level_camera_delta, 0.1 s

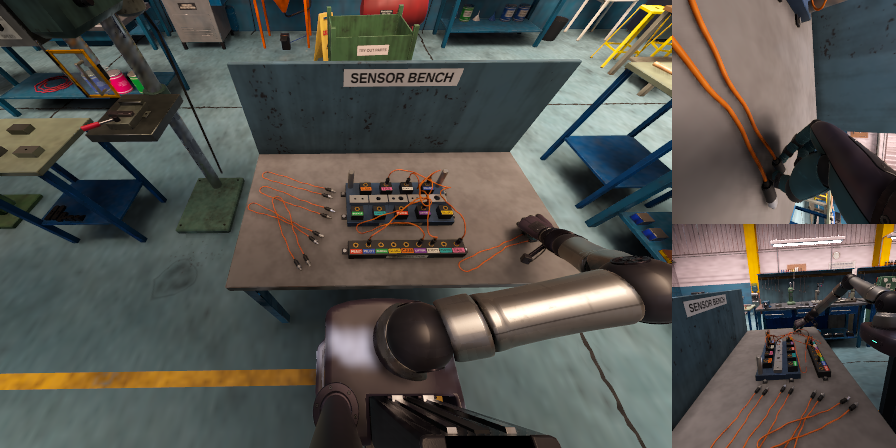R 739 750 443, 58 78 25, -40 0 92, 4, tips 15 33 123, 16 60 125, 7 43 69, -9 40 61, -21 39 55. Base. Head 0 57. Camera 763, 0 84 54, 100 0 0

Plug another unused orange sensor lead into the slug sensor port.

R501501499500500500496t501508498i501492498m500500497r499500498l500500498 B500500500
